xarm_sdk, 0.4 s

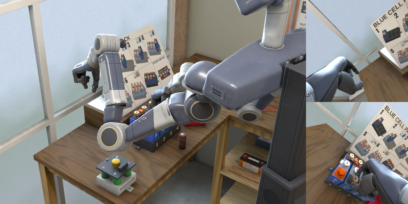R 475 60 148, 0 0 -100, 96 28 0, 11, tips 17 29 124, 15 66 125, 7 45 70, -10 42 62, -22 41 56. L 546 334 324, 0 0 -100, -97 -26 0, 14, tips 15 -26 125, 15 -67 125, 6 -44 74, -10 -40 66, -22 -39 59. Base. Camera -666 954 1085, 68 -51 -52, -60 -80 1
right.set_servo_cartesian([475.2, 59.8, 147.6, -179.8, -0.3, 106.2])
right.set_gripper_position(95)
right.move_thumb(16.9, 29.4, 124.4)
right.move_index(15.1, 65.6, 125.4)
right.move_middle(6.6, 44.7, 69.6)
right.move_ring(-10.2, 41.9, 61.6)
right.move_little(-21.6, 40.9, 56.1)
left.set_servo_cartesian([546.4, 334.1, 323.8, -179.7, 0.0, -74.9])
left.set_gripper_position(122)
left.move_thumb(15.4, -26.5, 124.6)
left.move_index(15.3, -66.9, 125.2)
left.move_middle(6.5, -43.6, 74.1)
left.move_ring(-9.7, -40.0, 65.8)
left.move_little(-21.5, -38.8, 59.4)
base.move(0.0, 0.0, 0.0)

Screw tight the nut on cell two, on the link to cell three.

right.set_servo_cartesian([475.3, 60.0, 147.6, -179.8, -0.3, 106.2])
right.set_gripper_position(39)
right.move_thumb(0.2, 35.0, 123.9)
right.move_index(31.6, 60.0, 124.9)
right.move_middle(6.5, 44.6, 69.7)
right.move_ring(-10.3, 41.9, 61.5)
right.move_little(-21.2, 40.9, 56.3)
left.set_servo_cartesian([546.5, 334.2, 323.6, -179.7, 0.0, -74.9])
left.move_thumb(15.5, -26.3, 124.7)
left.move_index(15.1, -66.8, 125.1)
left.move_middle(6.4, -43.6, 73.8)
left.move_ring(-9.7, -40.2, 65.7)
left.move_little(-21.1, -38.8, 58.7)
base.move(-0.1, 0.0, 0.0)
